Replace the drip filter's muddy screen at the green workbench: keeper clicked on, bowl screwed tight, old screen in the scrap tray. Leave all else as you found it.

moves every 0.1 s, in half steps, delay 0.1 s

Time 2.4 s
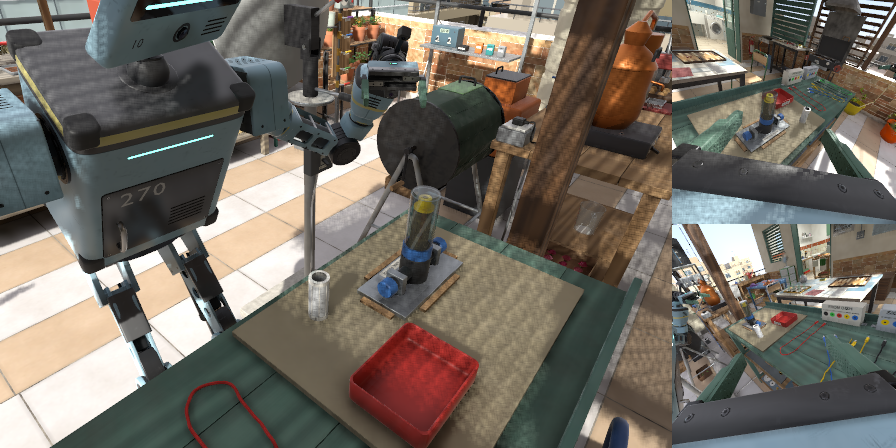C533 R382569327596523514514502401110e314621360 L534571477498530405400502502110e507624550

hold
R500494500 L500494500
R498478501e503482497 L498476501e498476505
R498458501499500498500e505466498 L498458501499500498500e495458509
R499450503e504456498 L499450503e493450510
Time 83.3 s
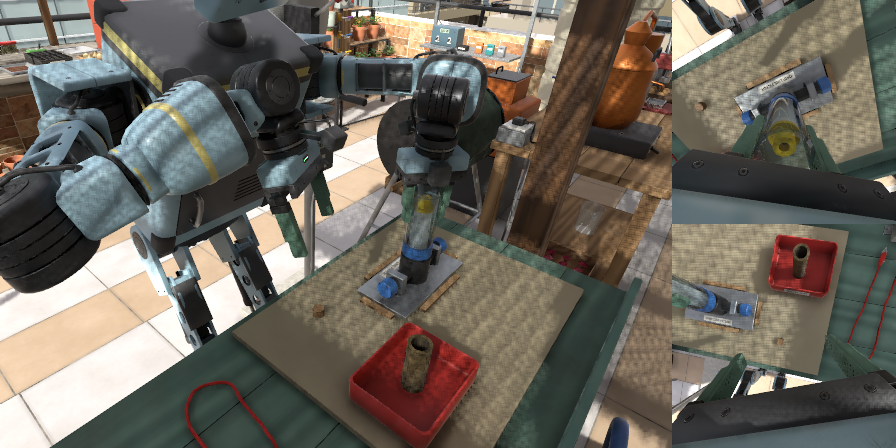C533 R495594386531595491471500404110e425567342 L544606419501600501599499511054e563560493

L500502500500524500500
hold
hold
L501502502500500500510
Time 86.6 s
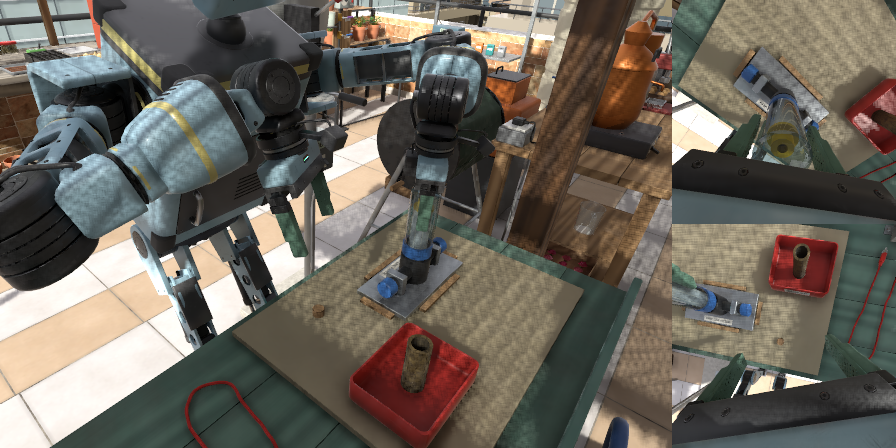C533 R496594387531595491471500404110e425566342 L544607419501600501492501400064e561550494

L498500501502390499500
L500500500500388500500
L500500500500396500500e496482502
L500500500500436500500
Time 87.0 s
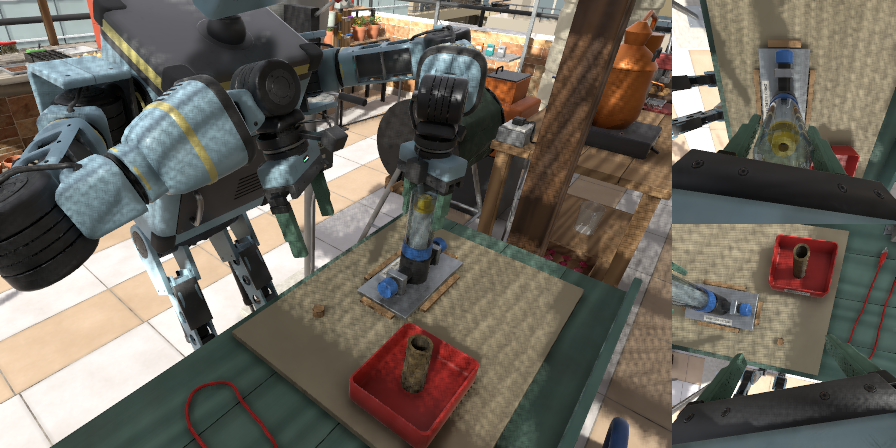C533 R496594386531595491471500404110e425566342 L544606419501600501568500427064e561548493

L500500500500478500500
hold
L500500500500500500460
L500500500500500500460
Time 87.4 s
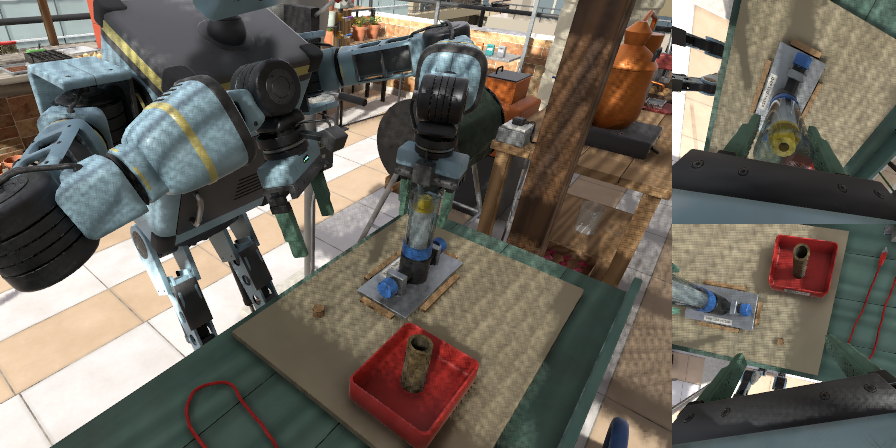C533 R496594386531595491471500404110e425566342 L544606419501600501586500449064e560546493

L500500500500500500460
L502500499500500500490
L502500499500508500490
L502500499500546500490
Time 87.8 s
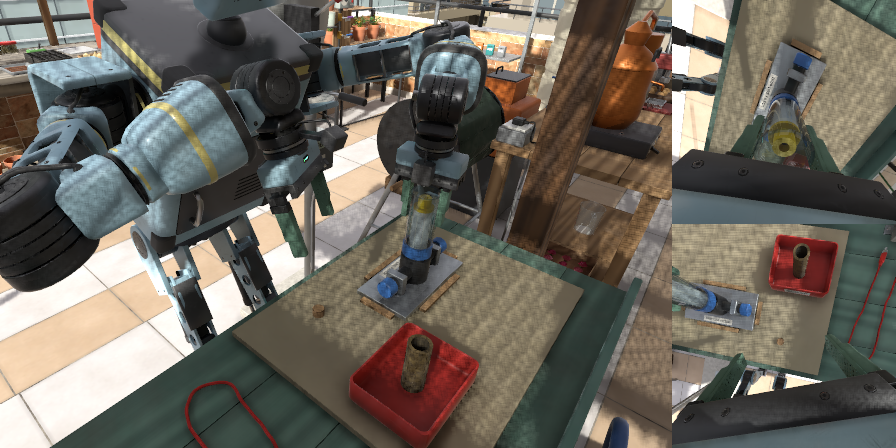C533 R496594387531595491471500404110e425566342 L544606419501600501586500449054e560546493

L502502499500588500500
L502502499500608500500
L502502499500612500500
L502502499500612500500
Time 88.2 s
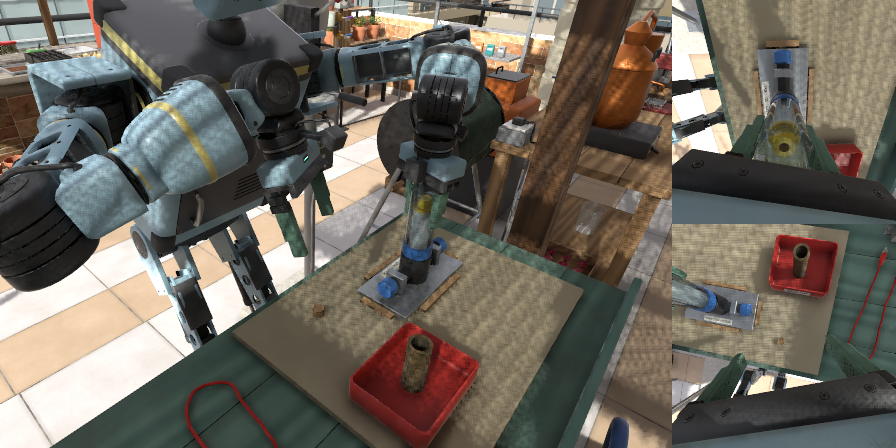C533 R495594387531595491471500404110e425566342 L544606419501600501548500412054e561548493

L504504498500612500500e502508499
L503504497500612500500
L503504497500612500500
L503504497501612502500
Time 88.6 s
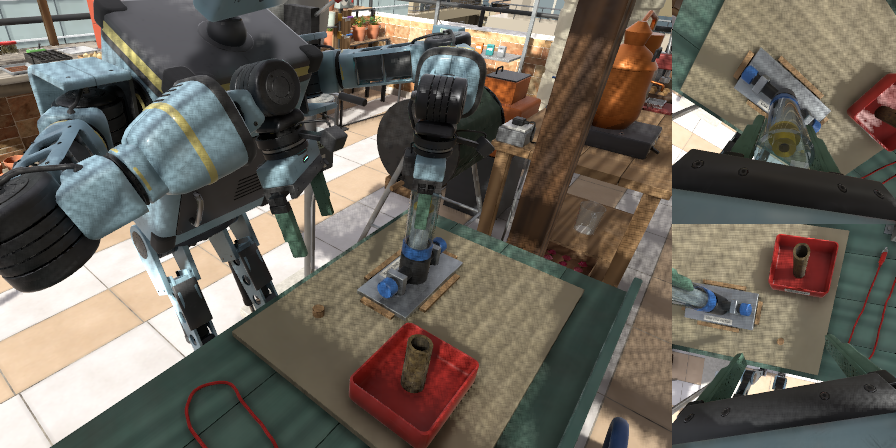C533 R495594387531595491471500404110e425567342 L544607419501600501467501406054e561551493

L503504497501612502500
L503504497501612502500e501510497
L500504496501612502500
L500504496501612502500
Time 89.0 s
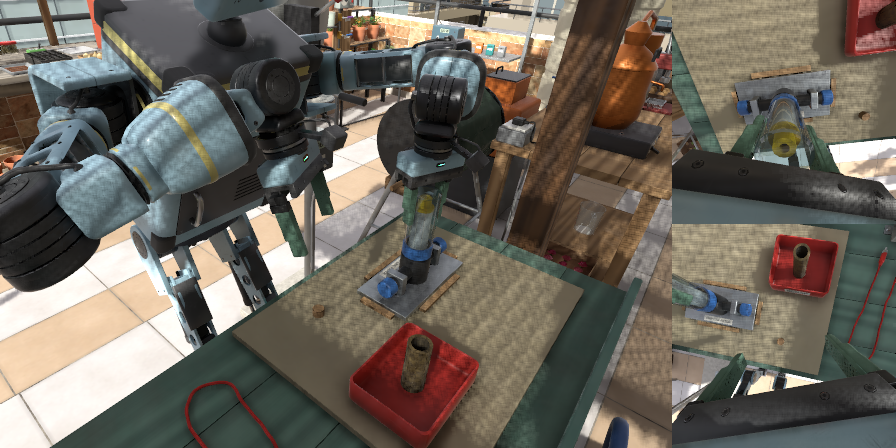C533 R495594387531595491471500404110e425567342 L544607419501600501404501471054e562554494

L500504496501612502500
L500504496501612502500e499508494
L500504496501614502500
L500504496501614502500
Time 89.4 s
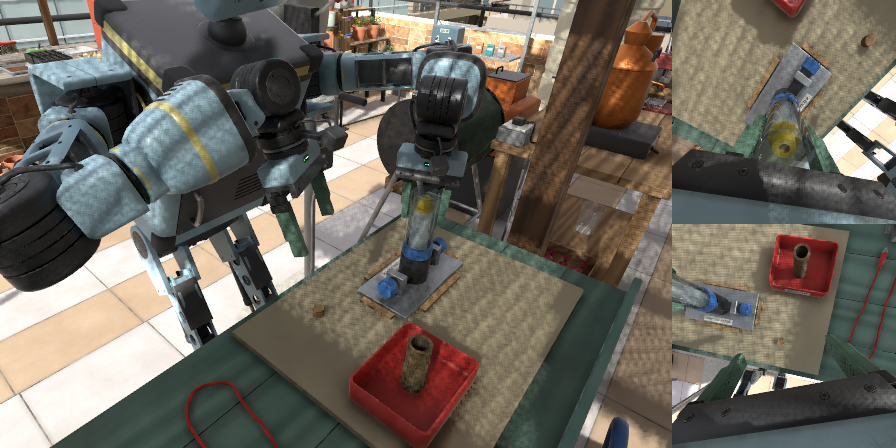C533 R496594387531595491471500404110e425567342 L544607419501600500409501542054e562555494

L498504496500612500500
L498502496502612499500e499502498
L498502496502612499500
L498502496502612499500
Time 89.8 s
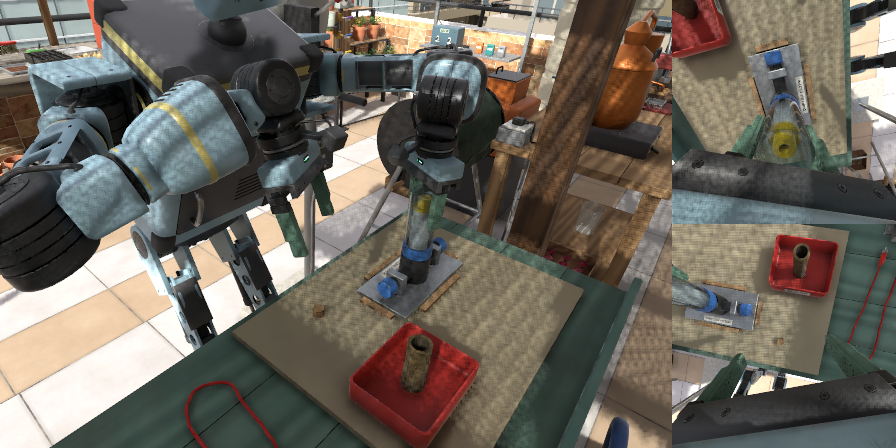C533 R496594387531595491471500404110e425566342 L544607419501600500480500598054e563557493

L498502496502612499500
L499502498500612500500
L499502498500614500500e500500500
L499502498500612500500
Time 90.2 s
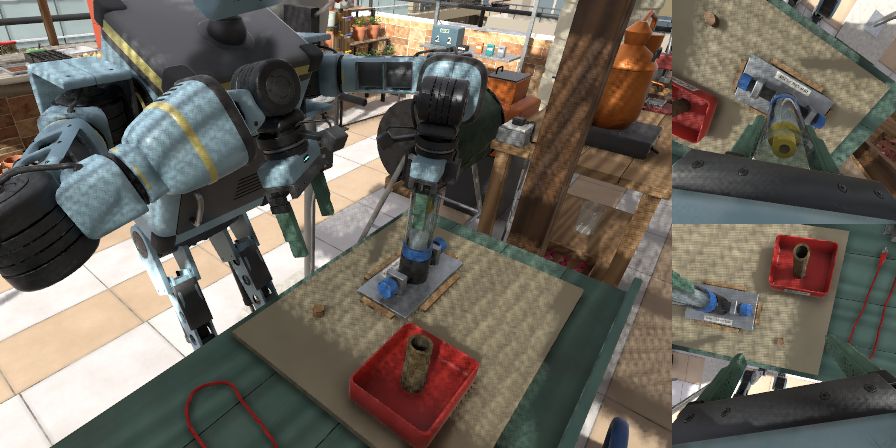C533 R496594387531595491471500404110e425566342 L544607419501600500550499586054e563559493

L500502500500610500500
L500502500500612500500
L500502500500604500500
L500502500500564500500
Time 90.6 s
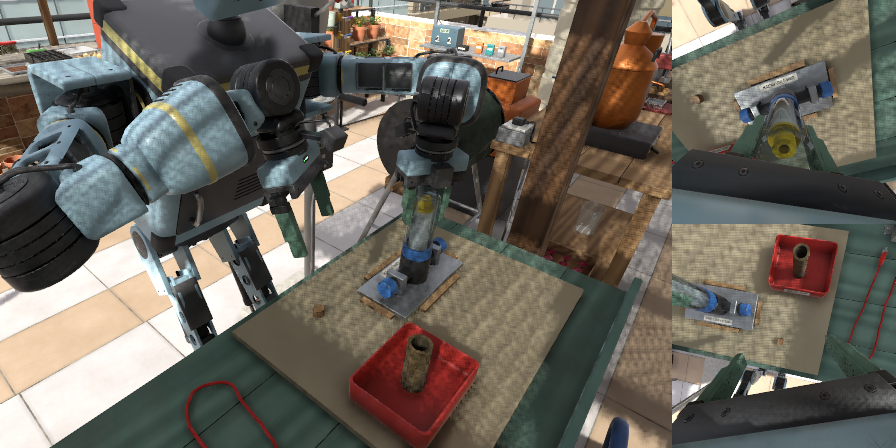C533 R495594386531595491471500404110e425566342 L544607419500600501598499520054e563560493

L500502500500524500500
hold
hold
L502502499500500500510
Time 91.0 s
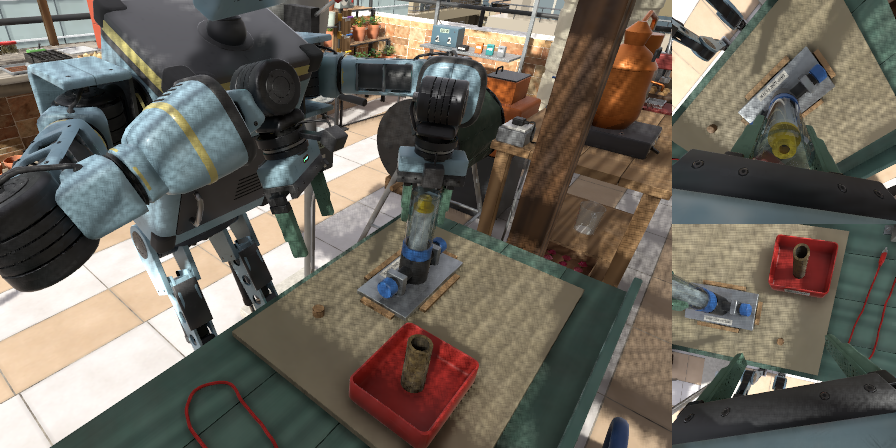C533 R496594387531595491471500404110e425566342 L544607419501600501600500491054e563561493

hold
hold
hold
L498500501500492500500
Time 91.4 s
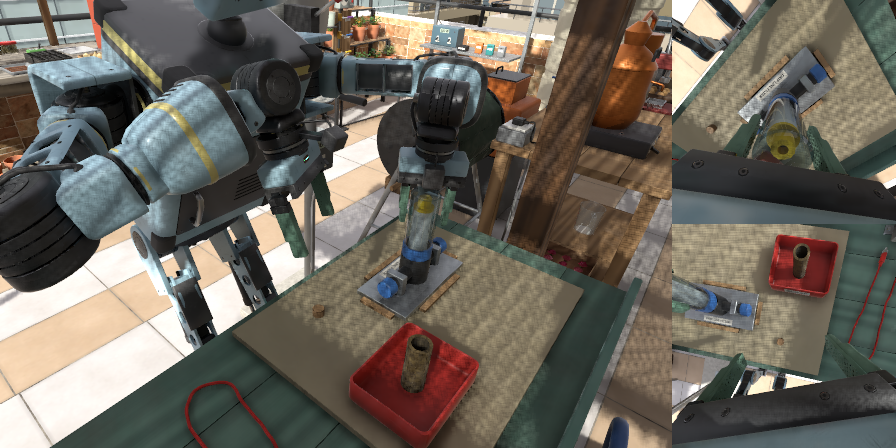C533 R496594387531595491471500404110e425566342 L544607419501600501600500491064e563561492

L500500500500460500500
L500500500500426500500
L500498500500408500500e500490500
L500498500500406500500
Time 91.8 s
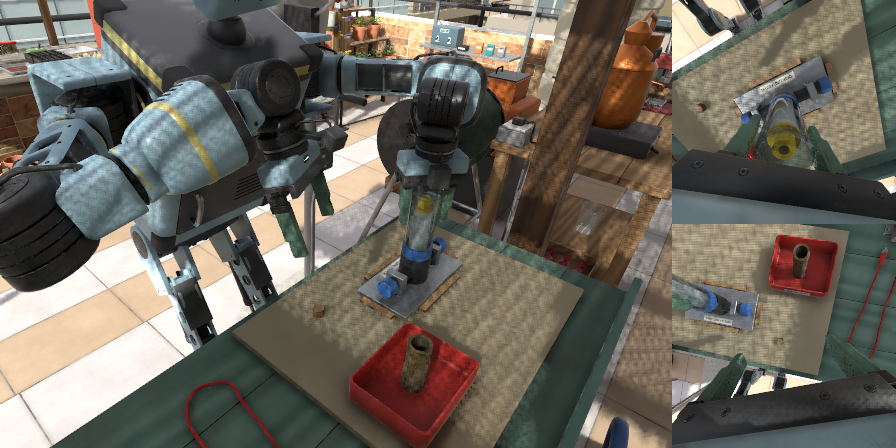C533 R496594387531595491471500404110e425566342 L544607419500600501596499528064e563561493

L500500500500406500500
L500498500500406500500
L501500502500406500500
L500500500500406500500e498488501
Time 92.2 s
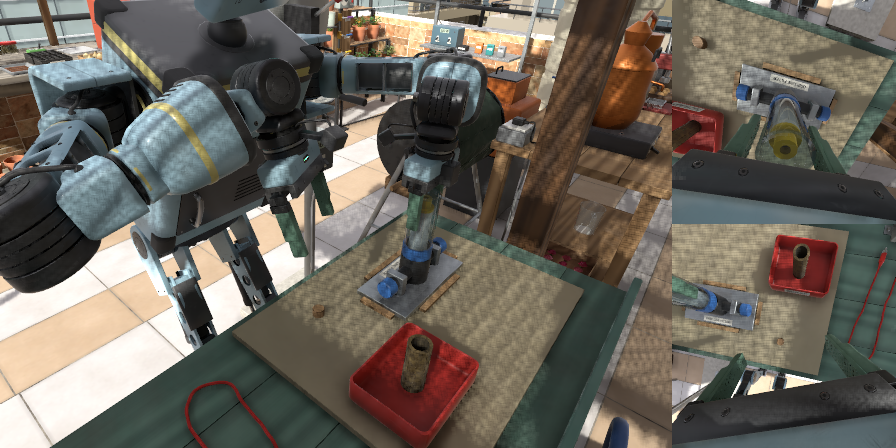C533 R496594387531595491471500404110e425567342 L544607419500600501554499584064e563559493

L500500500502406499500
L500498500500406500500
L500502500500406500500
L500498500500412500500
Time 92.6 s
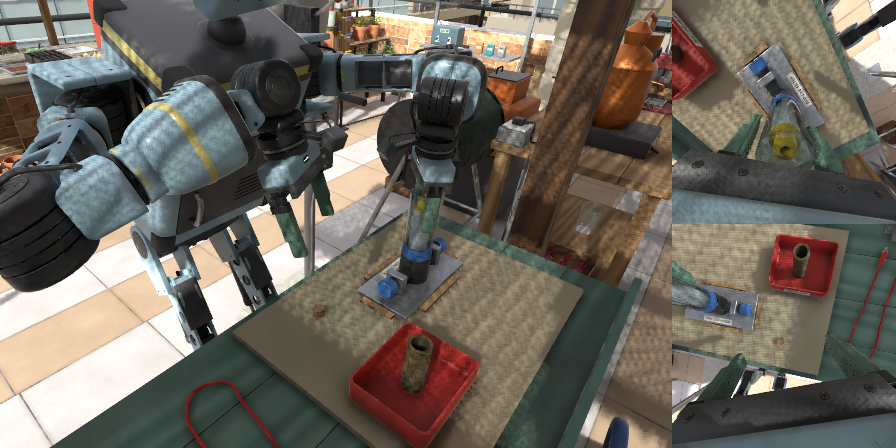C533 R496594387531595491471500404110e425566342 L544607419501600501486499599064e562557493

L500500500500444500500
L500500500500480500500
hold
L500500500500500500460
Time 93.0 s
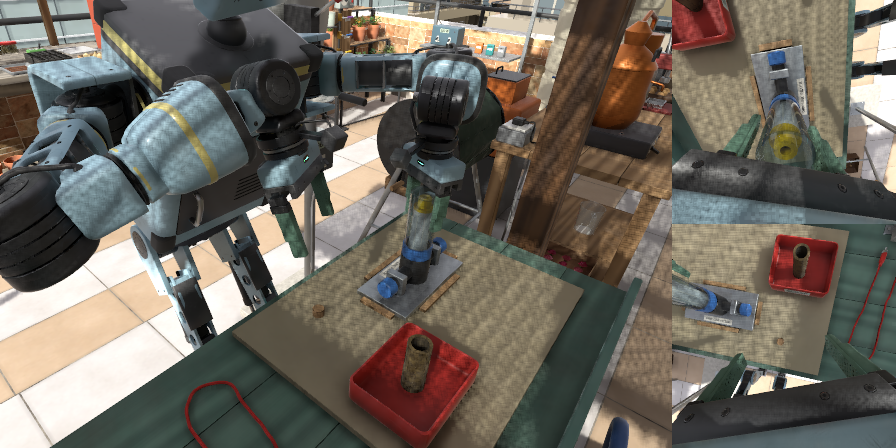C533 R496594387531595491471500404110e425566342 L544607419501600501454500589064e562557493

L500500500500500500460
L500500500500502500460
L501500497500502500490
L501500497500506500490
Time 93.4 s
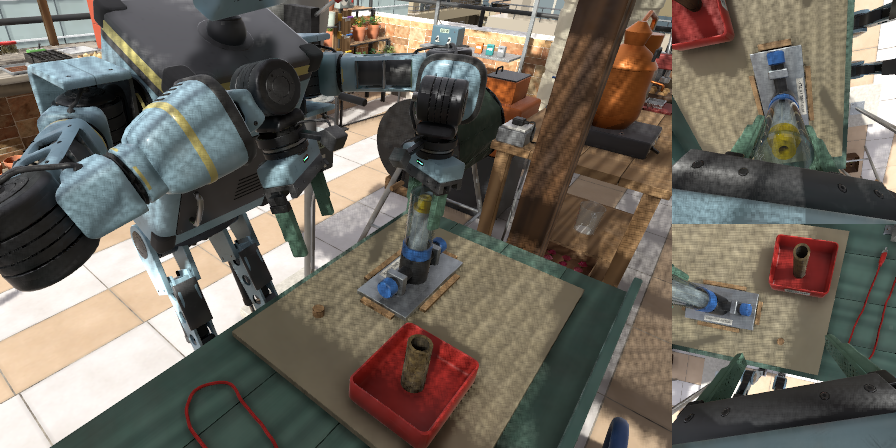C533 R496594387531595491471500404110e425566342 L544607419501600501454500589053e562557493

L501500497500538500490
L501502497500572500500
L501502497500590500500e501502502
L501502497500594500500
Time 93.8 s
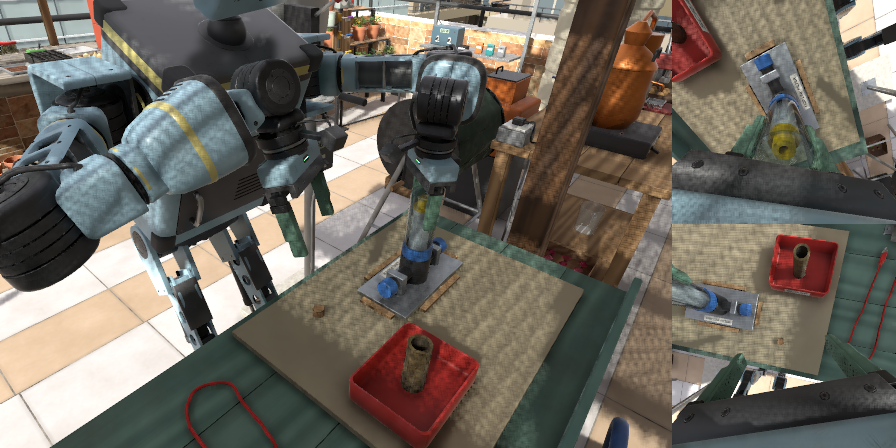C533 R496594387531595491471500404110e425566342 L544607419501600501497499600053e562558493

L501504497500592500500
L501504497500592500500
L501504497500594500500
L501504497500594500500
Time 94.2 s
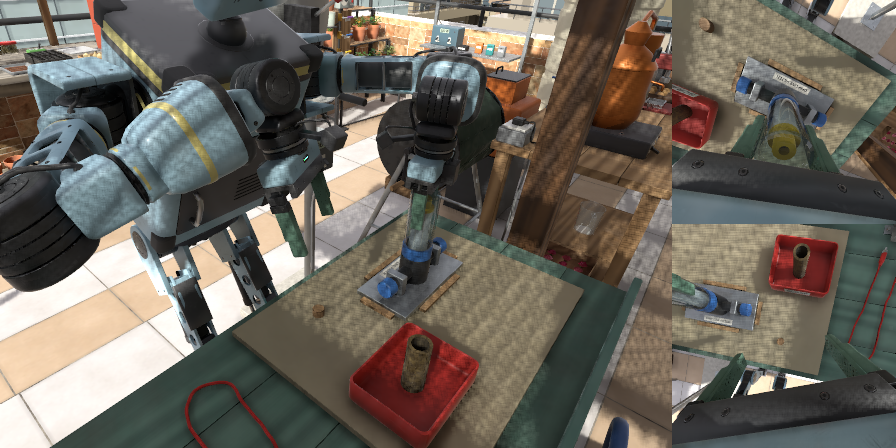C533 R496594387531595491471500404110e425566342 L544607419501600501561499579053e563559493

L501504497500594500500e500502500
L501504497501588502500
L501504497501556502500
L499502498500526500500
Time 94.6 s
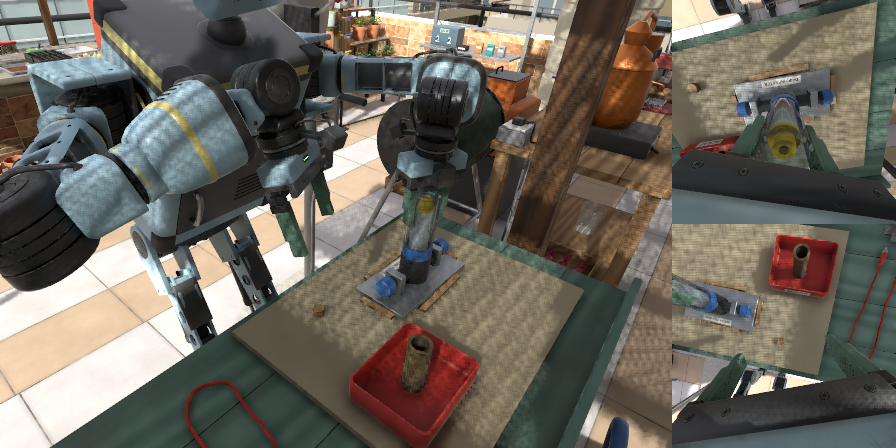C533 R496594387531595491471500404110e425566342 L544607419501600501592499539054e563559493

hold
L500502500500512500500
hold
hold
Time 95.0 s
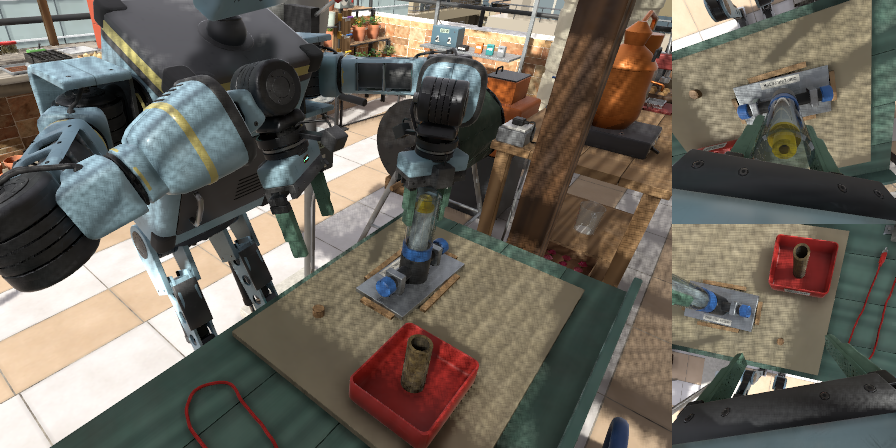C533 R496594387531595491471500404110e425566342 L544607419501600501594499535054e563560493

L498502501500510500524
hold
hold
hold
